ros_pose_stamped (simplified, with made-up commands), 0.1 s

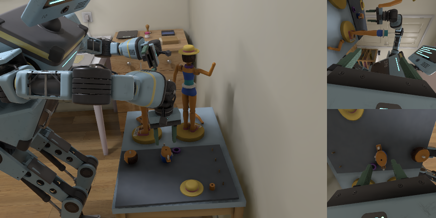R 537 -167 102, 0 -1 -100, -97 -24 0, 54. L 442 271 243, -12 -99 -6, -22 -4 97, 110. Base. Camera 595 -1066 741, -6 87 -49, 100 4 -5
right_pose: {position: {x: 0.5371, y: -0.1673, z: 0.1024}, orientation: {x: 0.788, y: -0.616, z: 0.003, w: 0.004}}
right_gripper: {position: 0.0538}
left_pose: {position: {x: 0.4422, y: 0.2707, z: 0.2427}, orientation: {x: 0.719, y: -0.122, z: 0.035, w: 0.683}}
left_gripper: {position: 0.1100}
base: {forward: 0.0000, left: 0.0000, turn_left: 0.000}

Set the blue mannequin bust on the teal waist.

right_pose: {position: {x: 0.5381, y: -0.1678, z: 0.0864}, orientation: {x: 0.785, y: -0.619, z: 0.006, w: 0.003}}
left_pose: {position: {x: 0.4420, y: 0.2706, z: 0.2426}, orientation: {x: 0.719, y: -0.122, z: 0.035, w: 0.683}}
